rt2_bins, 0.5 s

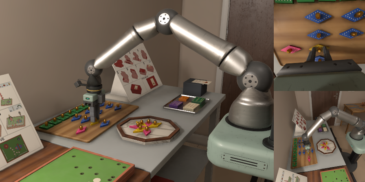R 670 60 29, 0 0 -100, 11 -99 0, 26. Camera -93 1085 526, 46 -84 -28, -88 -48 1

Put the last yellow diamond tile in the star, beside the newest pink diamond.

0 128 128 127 128 128 128 255
